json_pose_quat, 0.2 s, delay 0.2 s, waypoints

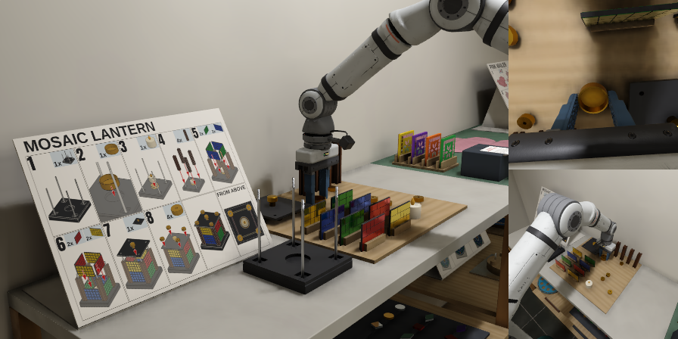R 724 -43 28, 1 -1 -100, 14 99 0, 43. Camera 119 1107 423, 55 -80 -24, -83 -56 -2
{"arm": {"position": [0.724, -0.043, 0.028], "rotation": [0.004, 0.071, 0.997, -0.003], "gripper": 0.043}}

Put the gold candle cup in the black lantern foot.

{"arm": {"position": [0.721, -0.035, 0.044], "gripper": 0.032}}
